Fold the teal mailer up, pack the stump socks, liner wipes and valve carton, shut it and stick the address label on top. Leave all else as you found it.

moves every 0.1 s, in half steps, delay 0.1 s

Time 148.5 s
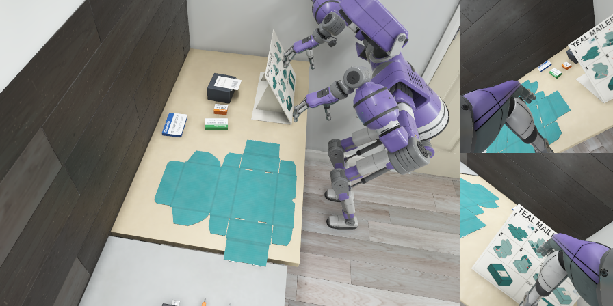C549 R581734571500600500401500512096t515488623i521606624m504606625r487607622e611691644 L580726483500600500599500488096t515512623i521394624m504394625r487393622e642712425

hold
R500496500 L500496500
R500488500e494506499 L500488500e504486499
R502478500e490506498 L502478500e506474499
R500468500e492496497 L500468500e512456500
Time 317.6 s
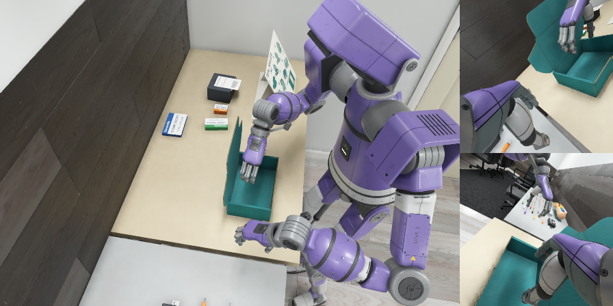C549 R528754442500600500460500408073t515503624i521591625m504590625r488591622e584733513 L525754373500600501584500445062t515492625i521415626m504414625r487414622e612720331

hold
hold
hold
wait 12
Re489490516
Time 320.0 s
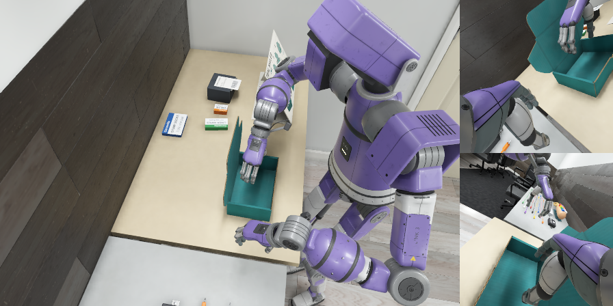C549 R528754442500600500460500408073t515503624i521591625m504590625r488591622e561710535 L525754373500600501584500445062t515492625i521415626m504414625r487414622e612720331

Re455446518
Re456450514
Re460454509
Re463456506
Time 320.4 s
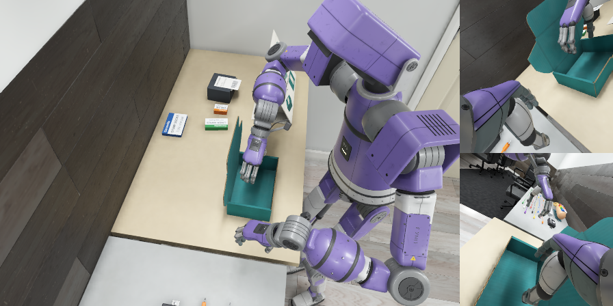C549 R528754442500600500460500408073t515503624i521591625m504590625r488591622e552699538 L526754373500600501584500445062t515492625i521415626m504414625r487414622e612720331

Re468458503
Re471464500
Re471466498
Re473466498
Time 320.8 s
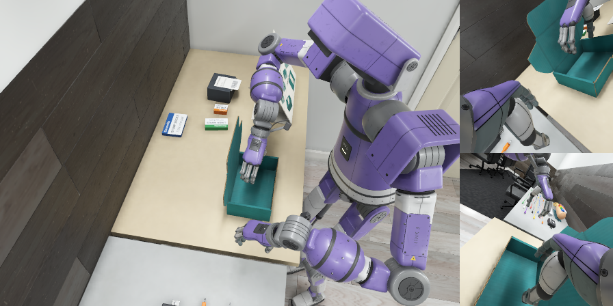C549 R528754442500600500460500408073t515503624i521591625m504590625r488591622e545691538 L525754373500600501584500445062t515492625i521415626m504414625r487414622e612720331

Re474468496
Re475470494
Re477470493
Re477470493
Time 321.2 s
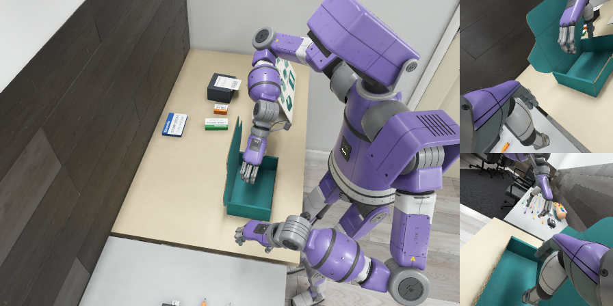C549 R528754442500600500460500408073t515503624i521591625m504590625r488591622e540684537 L525754373500600501584500445062t515492625i521415626m504414625r487414622e612720331

Re476470491
Re476472489
Re478468489
hold
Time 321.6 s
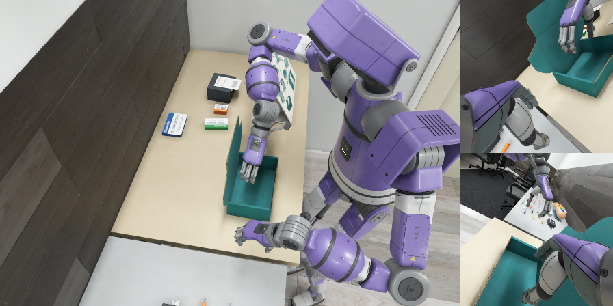C549 R528754442500600500460500408073t515503624i521591625m504590625r488591622e535678535 L525754373500600501584500445062t515492625i521415626m504414625r487414622e612720331

Re491490495
hold
hold
hold
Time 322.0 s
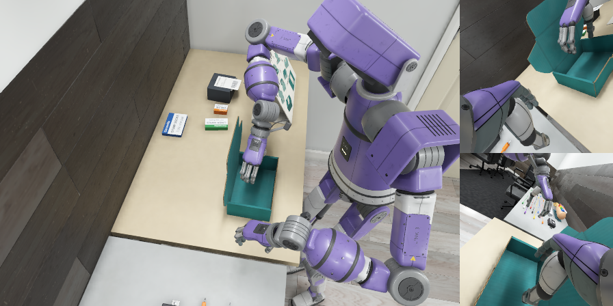C549 R528754442500600500460500408073t515503624i521591625m504590625r488591622e534676534 L525754373500600501584500445062t515492625i521415626m504414625r487414622e612720331

hold
Re509510505
Re518522510
Re522528511
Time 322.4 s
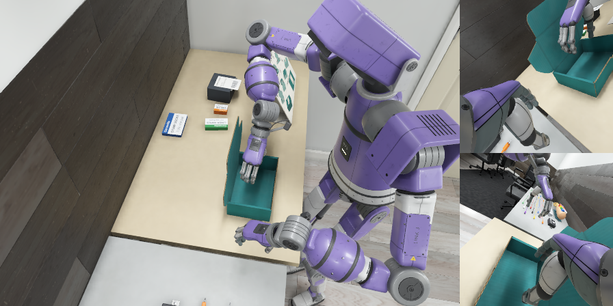C549 R528754442500600500460500408073t515503624i521591625m504590625r488591622e536679535 L525754373500600501584500445062t515492625i521415626m504414625r487414622e612720331

Re520528510
Re520528508
Re522528509
Re523526507
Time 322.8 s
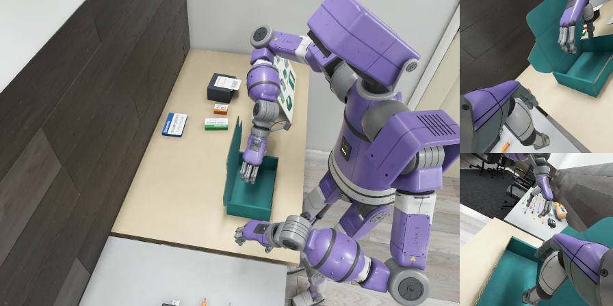C549 R528754442500600500460500408073t515503624i521591625m504590625r488591622e540685537 L525754373500600501584500445062t515492625i521415626m504414625r487414622e612720331

Re522526504
Re522528504
Re524530503
Re524530503
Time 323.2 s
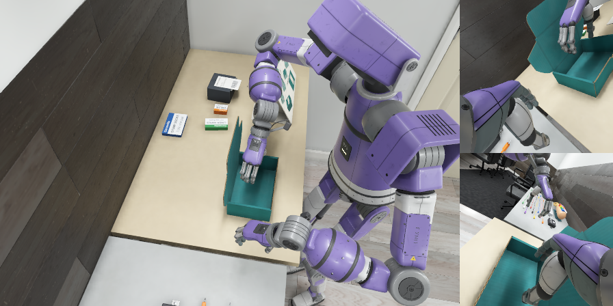C549 R528754442500600500460500408073t515503624i521591625m504590625r488591622e545691538 L525754373500600501584500445062t515492625i521415626m504414625r487414622e612720331

Re525530501
Re527534500
Re530536498
Re533540495
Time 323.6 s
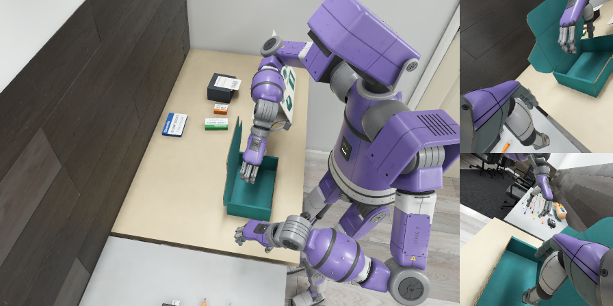C549 R528754442500600500460500408073t515503624i521591625m504590625r488591622e551698538 L525754373500600501584500445062t515492625i521415626m504414625r487414622e612720331

Re535540494
R501500504t500498500i500502500m500502500r500502500e537536494
R517514534t500493500i500507500m500508500r500508500e541490525
R533524571500498500500t500488500i500511500m500513500r500511500e537424559
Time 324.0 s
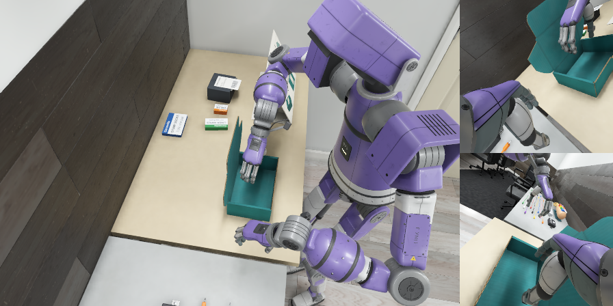C549 R530755445500600500460500408079t515500624i521594626m504593625r488594622e559703539 L525754373500600501584500445062t515492625i521415626m504414625r487414622e612720331

R536520596500494500500r500510499
R528512600500492500500i500505500
R523506603500488500500
R524504601500486500500r500501500
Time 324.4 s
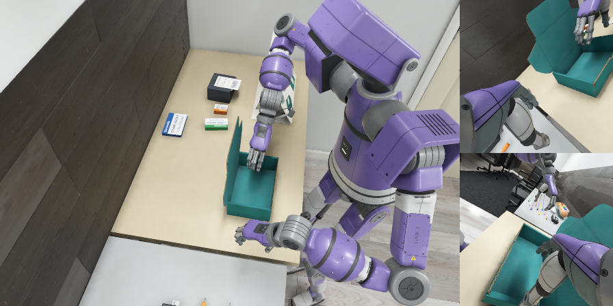C549 R536758467499600500466500406096t515490624i521602625m504604625r488604621e559669550 L526754373500600501584500445062t515492625i521415626m504414625r487414622e612720331

R526504600500484500500
R529502605501482498500
R532496603501484498500
R536492601501488498500
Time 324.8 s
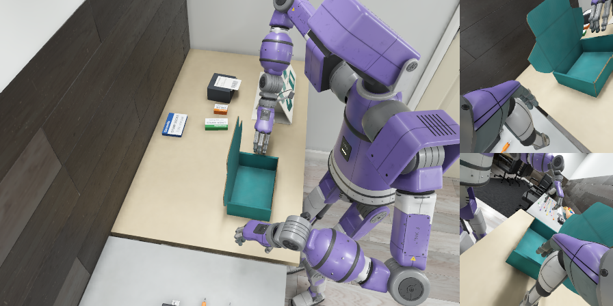C549 R542758489500600500478499402096t515490624i521602625m504604625r488604621e560647549 L525754373500600501584500445062t515492625i521415626m504414625r487414622e612720331

R545482595501504498500
R549472588502522499500e571444500
R523462576502534501500e559442493
R485458562500536500500e536448486
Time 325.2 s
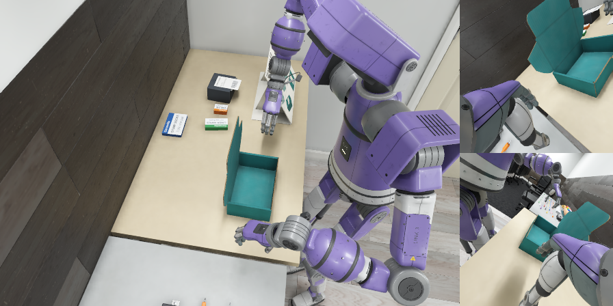C549 R550752508499600500466499406096t515490624i521602625m504604625r488604621e573635549 L526754373500600501584500445062t515492625i521415626m504414625r487414622e612720331

R444460542501536498500e514464488
R420468518501536498500e497480491
R412472507501536498500e493488494
R420476503500536500500e493496496
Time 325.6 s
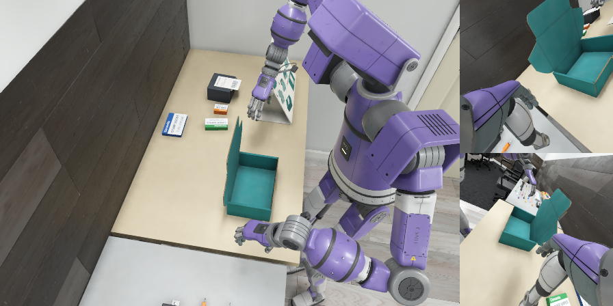C549 R535744514501600500442500419096t515490624i521602625m504604625r488604621e574629546 L525754373500600501584500445062t515492625i521415626m504414625r487414622e612720331

R420474503499538502500e496498499
R425474505500536500500e496500499
R430478504500536500500
R432478505502536501500
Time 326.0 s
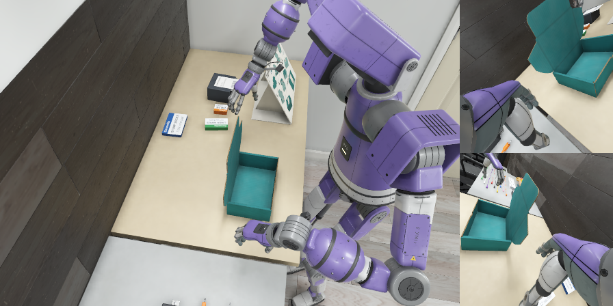C549 R518739515501600500421500438096t515490624i521602625m504604625r488604621e572629546 L526754373500600501584500445062t515492625i521415626m504414625r487414622e612720331

R432478503501536502500
R437480502499538502500
R439480502500538500500
R438478504502536501500
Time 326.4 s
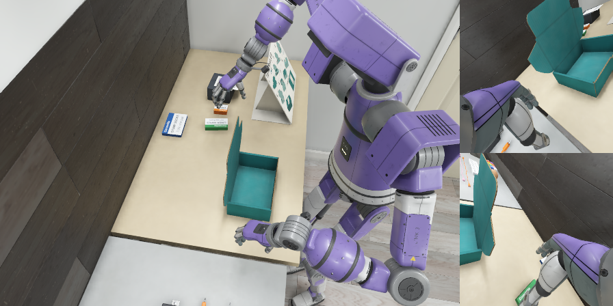C549 R504734516501600500407501463096t515490624i521602625m504604625r488604621e571632547 L525754373500600501584500445062t515492625i521415626m504414625r487414622e612720331

R430478504501530502500
R417472506499526502500
R408470506500522500500e459524498
R400470505500518500500
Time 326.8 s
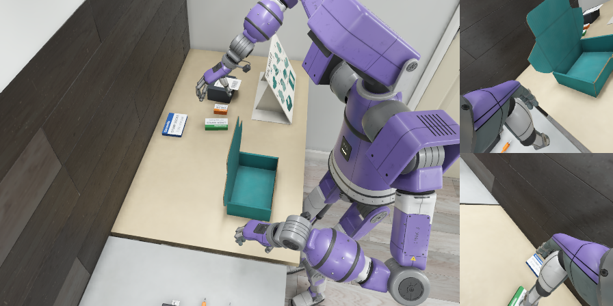C549 R487729517501600500401501483096t515490624i521602625m504604625r488604621e565637548 L525754373500600501584500445062t515492625i521415626m504414625r487414622e612720331

R397480509501518502500
R400494514501518502500
R418530523499518502500
R440568532499518502500
